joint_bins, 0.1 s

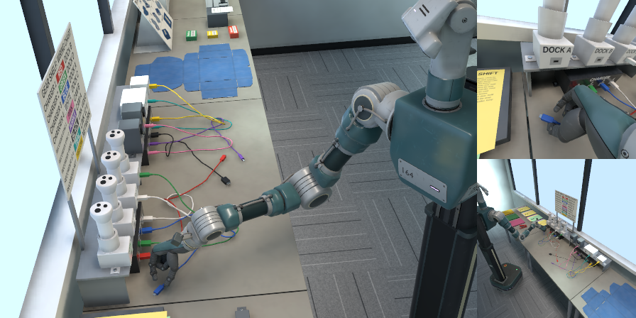R joints 11 25 2 84 -3 -62 78, 588 -405 35, 40 15 -91, 37 -93 0, 14, tips 15 26 125, 15 67 126, 6 43 74, -10 40 66, -21 39 59. Torso joints 733. Base. Camera 995 636 1168, -45 -69 -57, -82 57 -5

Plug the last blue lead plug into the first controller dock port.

129 127 127 123 126 132 129 37 128 128 128 128 128 128 128 128 128 128 128 128 128 128 128 128 128 128 128
